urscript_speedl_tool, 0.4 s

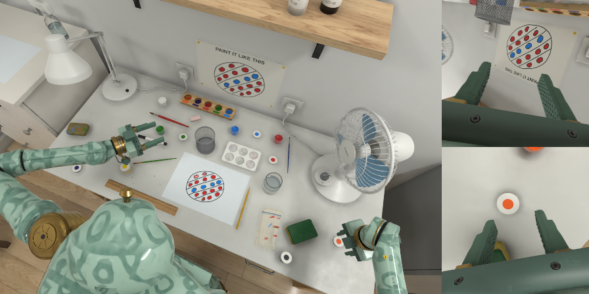R 428 884 91, 0 100 0, 22 0 -97, 52. L -227 783 462, 85 18 50, -51 0 86, 64. Base. Camera 1700, 1 89 46, 100 -1 0

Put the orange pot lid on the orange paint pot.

speedl(in_tool([0.005, -0.001, 0.004, 0.01, 0.00, -0.02]), a=5) # right
rq_move(135) # right
speedl(in_tool([0.000, 0.000, 0.000, 0.00, 0.00, 0.00]), a=5) # left
rq_move(107) # left
set_base([0.000, 0.000, 0.000])
